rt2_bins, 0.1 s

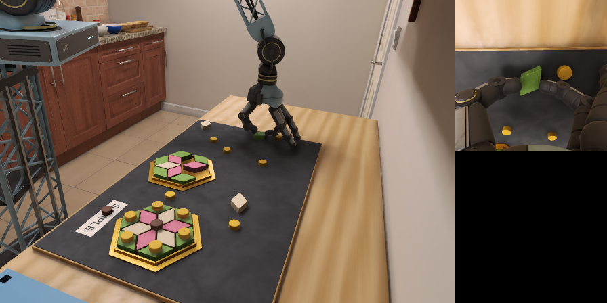R 768 -20 28, 0 0 -100, 90 -44 0, 26, tips 0 -27 157, 30 116 164, 0 22 159, -30 115 165. Camera 610 -1038 478, 4 89 -46, 100 -2 5

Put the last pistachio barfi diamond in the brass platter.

0 127 127 131 128 128 128 237 128 128 128 128 128 128 128 128 128 128 128 128
